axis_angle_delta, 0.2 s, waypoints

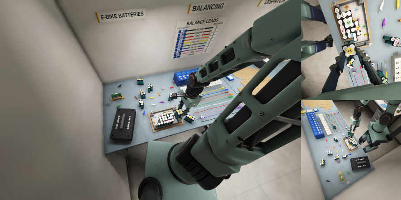R 321 -28 167, 1 0 -100, 93 36 1, 39. Base. Camera -10 143 752, 56 6 -83, 10 -99 0

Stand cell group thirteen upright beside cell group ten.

position: -0.4 0.1 -0.9; rotation: 0.04 0.81 0.58 0.6; gripper: 2.9
base: 0.0 0.1 0.0
